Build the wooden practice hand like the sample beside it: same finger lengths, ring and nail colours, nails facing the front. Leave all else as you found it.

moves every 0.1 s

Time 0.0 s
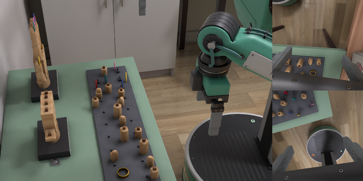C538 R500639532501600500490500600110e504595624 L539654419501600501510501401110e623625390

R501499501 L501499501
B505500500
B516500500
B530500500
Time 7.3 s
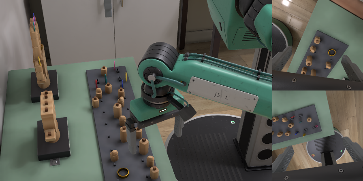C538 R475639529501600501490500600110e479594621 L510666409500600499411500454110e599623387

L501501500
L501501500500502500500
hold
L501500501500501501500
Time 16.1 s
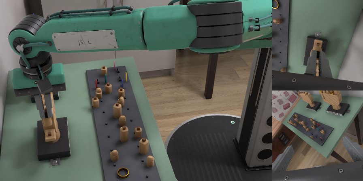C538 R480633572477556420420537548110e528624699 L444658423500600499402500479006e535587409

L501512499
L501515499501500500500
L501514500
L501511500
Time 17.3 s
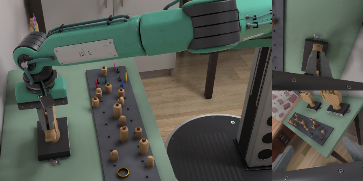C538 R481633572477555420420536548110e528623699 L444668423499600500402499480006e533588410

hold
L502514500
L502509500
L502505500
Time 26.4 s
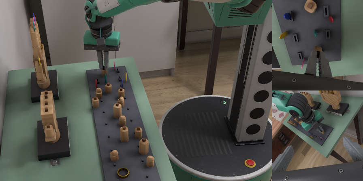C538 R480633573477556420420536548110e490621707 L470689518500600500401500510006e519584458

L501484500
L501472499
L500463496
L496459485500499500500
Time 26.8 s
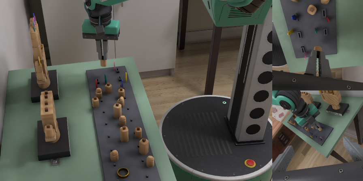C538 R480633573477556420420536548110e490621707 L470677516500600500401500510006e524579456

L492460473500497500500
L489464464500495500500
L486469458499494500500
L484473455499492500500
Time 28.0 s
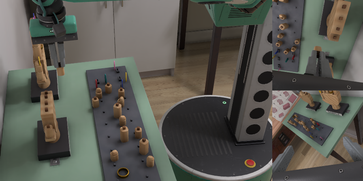C538 R480633573477556420420536549110e490621707 L446647458501600500402501480006e538579445

L475495470500499501500
L480498482
L486500492
L493500498
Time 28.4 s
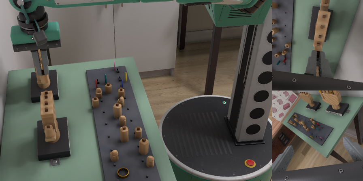C538 R480633573477556420420536549110e490621707 L438647451500600500402500480006e532581448

hold
hold
hold
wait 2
L501498502
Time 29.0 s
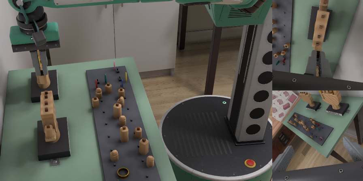C538 R480633573477556420420536548110e490621707 L438647451500600500402500480006e531582449

L501498503
hold
hold
hold
L502506500
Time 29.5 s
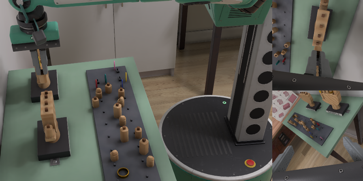C538 R480633573477556420420536548110e490621707 L438646451500600500402500480006e531581449

L502512500
L502516500
L501515500
L501512501
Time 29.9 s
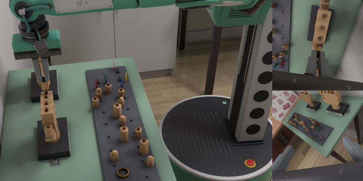C538 R480633573477556420420536548110e490621707 L438653451500600500402500480006e531584448

L501508501
L501507501
L501508501
L501511501
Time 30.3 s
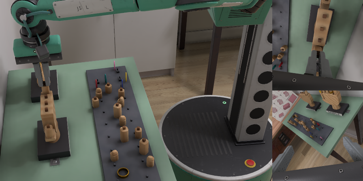C538 R481633573477556420420536548110e490621707 L438656451500600500402500480006e530585448

L501514501
L501515501
L501518500
L501519500
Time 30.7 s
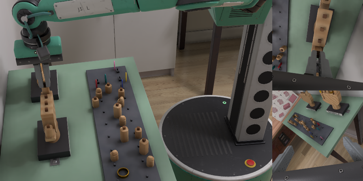C538 R481633573477556420420536548110e490621707 L438657451499600499402499480006e530585448

L502518500
L502513500
L502508500
L501504501
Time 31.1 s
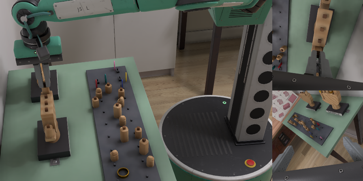C538 R481633573477556420420536548110e490621707 L438657451500600499402500480006e530585448

L501501501
L501500501
L501500501500500500500
hold
hold
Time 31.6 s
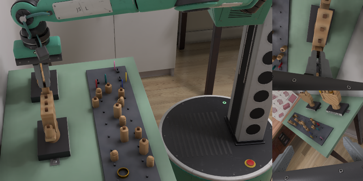C538 R480633573477556420420536548110e490621707 L438657451500600499402500480006e530585448

L501499501
L501499501500500500510
L501499501500500500508
L501498501
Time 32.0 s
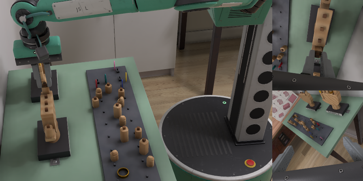C538 R480633573477556420420536548110e490621707 L438657451500600500402500480014e530585448

L502493501
L503488500
L511486501
L522489501
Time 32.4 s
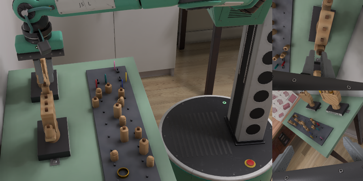C538 R480633573477556420420536548110e490621707 L441653451500600500402500480014e532583447

L536497498500499500500
L546505495500497500500
L551513492500496500500
L551518490500496500500
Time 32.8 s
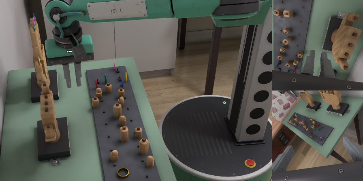C538 R481633573477556420420536548110e490621707 L461656449500600500403500475014e549585438

L549522489500496499500
L547524489500496499500
L545527488500496500500
L542529488500496500500
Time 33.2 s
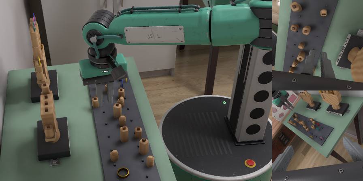C538 R480633573477556420420536548110e490621707 L480668444500600500405500470014e569596428

L535529489500497499500
L526526492
L515520496
L508513499
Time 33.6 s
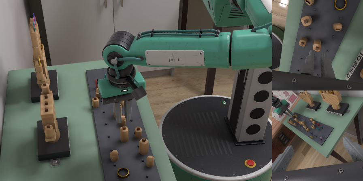C538 R480633572477556420420536548110e490621707 L490679441501600500405501468014e580608425

L503506500
hold
hold
hold
L501502501500499501500
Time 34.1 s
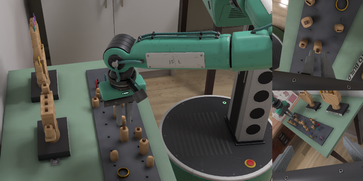C538 R480633572477556420420536548110e490621707 L490680441501600500405501468014e580609425

L501505501
L502508501e497502500
L501509501e496501500
L501509501
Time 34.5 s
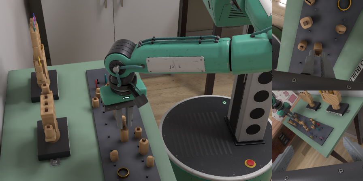C538 R480633572477556420420536548110e490621707 L490684441500600500405500467014e580610425

L501507501
L501504501
hold
L501500501
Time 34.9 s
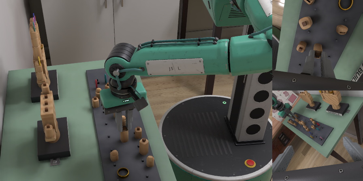C538 R480633572477556420420536548110e490621707 L490686441500600500405500467014e580610425

L501499501499500500486
hold
hold
hold
L501498501
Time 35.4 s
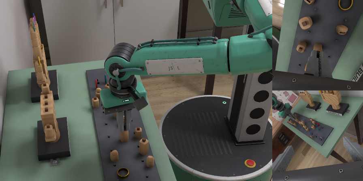C538 R480633572477556420420536549110e490621707 L490686441500600499405500467006e579610425

L501493501
L501485501
L501473501
L500463501
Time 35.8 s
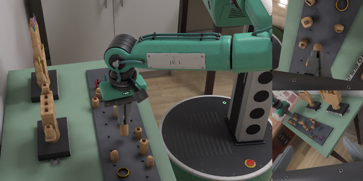C538 R480633572477556420420536548110e490621707 L490678441500600499405500467006e581610425

L493456502
L484454504500501500500
L476456506500503500500
L470460507500504500500e468464512
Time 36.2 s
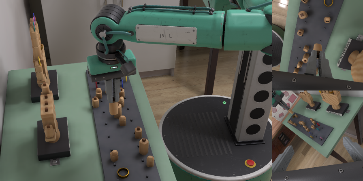C538 R480633573477556420420536549110e490621707 L482659442500600500405500470006e575600427

L465464507500504500500e463465515
L461468507500505500500e460467518
L458471507500505500500e457471521
L457474507500504500500
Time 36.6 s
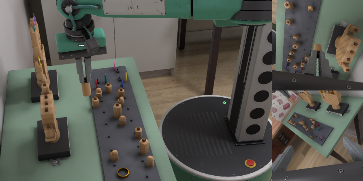C538 R480633572477556420420536549110e490621707 L467647444501600500403501476006e558586434

L455478506500503501500
L455482505499503501500
L460489502
L467494501
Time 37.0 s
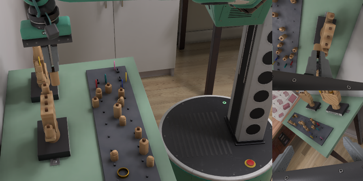C538 R480633573477556420421536549110e490621707 L445640445501600499402501480006e540579444

L477498500500500501500
L486499499
L495500499
L500499500
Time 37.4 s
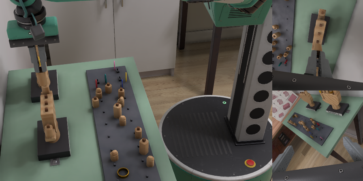C538 R481633573477556420420536548110e490621707 L440640445500600499402500480006e533580448

hold
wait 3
L502499500
hold
hold
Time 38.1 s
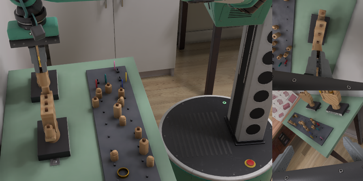C538 R480633573477556420420536548110e490621707 L440640445500600499402500480006e533580448

hold
L501503501
L501508501
L501512500
L501513500
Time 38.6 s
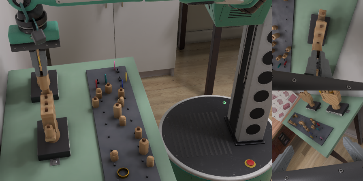C538 R480633573477556420420536548110e490621707 L440643444500600499402500480006e533581448

L501512501
L501511502
L501508502
L501507501
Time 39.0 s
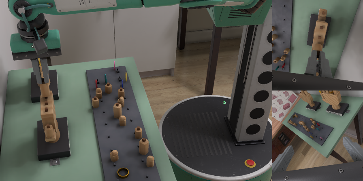C538 R480633573477556420420536548110e490621707 L440649445500600499402500480006e533583447

L501507501
L501508501
L501511500
L501515500
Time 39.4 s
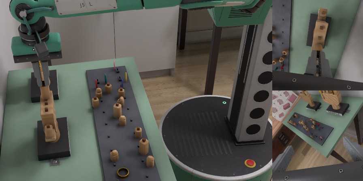C538 R481633573477556420420536548110e490621707 L440651445500600499402499480006e532584447

L501516500
L501518500
hold
L502518500501500499500
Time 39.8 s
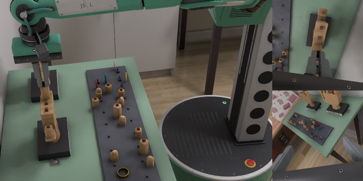C538 R481633573477556420420536548110e490621707 L440651445499600499402499480006e532584447

L502513500
L502508500
L502504500
L502501500
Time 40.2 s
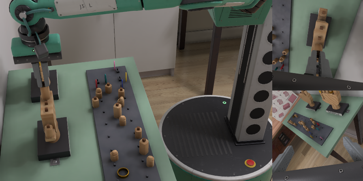C538 R480633573477556420421536548110e490621707 L440651445500600499402500480006e532584447

L501500500
hold
hold
hold
L501499501
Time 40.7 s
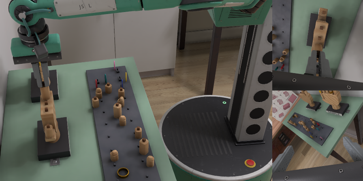C538 R480633573477556420420536548110e490621707 L440651445500600500402500480006e532584447

L501498500500500500510
L501498500500500500508
L502498501
L502493502
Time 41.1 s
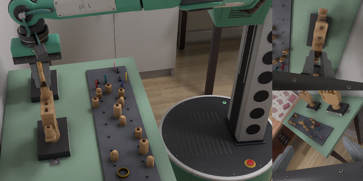C538 R480633573477556420420536548110e490621707 L440651444500600500402500480014e532584447

L504487501499500500526
L513485500
L525488499
L538497493
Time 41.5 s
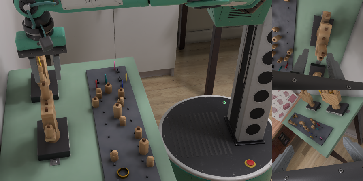C538 R480633573477556420420536548110e490621707 L445646444500600499402500480040e538582444

L547506486
L549515479
L546521475
L542525473500500500500
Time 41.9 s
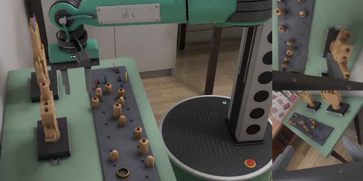C538 R481633572477556420420536548110e490621707 L465652436500600499402500480040e558588433

L539527471
L536530470
L533532469
L529534469
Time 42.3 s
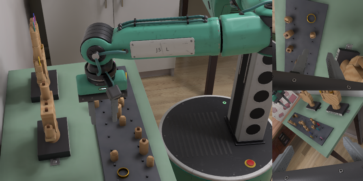C538 R481633572477556420420536548110e490621707 L481666423500600500402500480040e573601427

L526535470
L521534474
L515532480
L509524489
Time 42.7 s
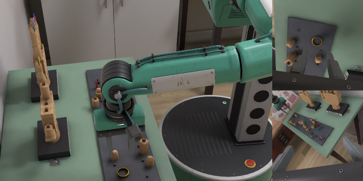C538 R481633572477556420420536549110e490621707 L490681412500600500402500480040e581611425

L504515496
L502506499
hold
hold
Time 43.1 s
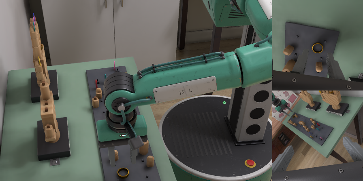C538 R480633573477556420420536548110e490621707 L491686410501600500402500480040e581612425

hold
hold
hold
L500498502
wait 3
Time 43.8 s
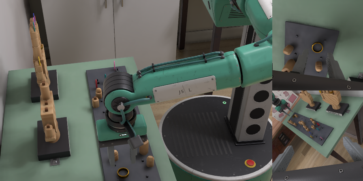C538 R480633572477556420420536548110e490621707 L491686411501600500402500480040e581612425

L502504501
L502510501
L502515501
L501516501
